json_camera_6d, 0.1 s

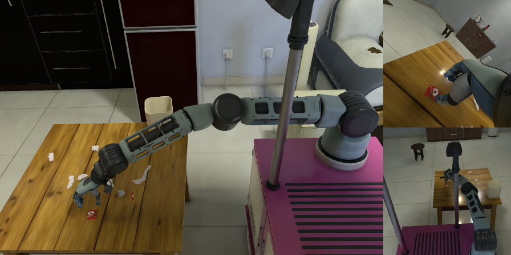R -364 269 1120, -3 81 58, -99 4 -11, 45, tips 12 10 104, 18 69 105, 3 68 105, -11 68 102, -24 70 91. Camera 1517, -4 -79 -62
{"arm": {"position": [-0.364, 0.269, 1.120], "rotation": [0.112, 0.579, -0.808, -0.993, 0.045, -0.106], "gripper": 0.045, "thumb": [0.012, 0.010, 0.104], "index": [0.018, 0.069, 0.105], "middle": [0.003, 0.068, 0.105], "ring": [-0.011, 0.068, 0.102], "little": [-0.024, 0.070, 0.091]}}

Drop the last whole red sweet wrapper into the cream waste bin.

{"arm": {"position": [-0.363, 0.271, 1.122], "rotation": [0.243, 0.594, -0.767, -0.970, 0.130, -0.206], "gripper": 0.045, "thumb": [0.013, 0.011, 0.104], "index": [0.018, 0.068, 0.105], "middle": [0.003, 0.069, 0.105], "ring": [-0.011, 0.067, 0.102], "little": [-0.023, 0.070, 0.091]}}
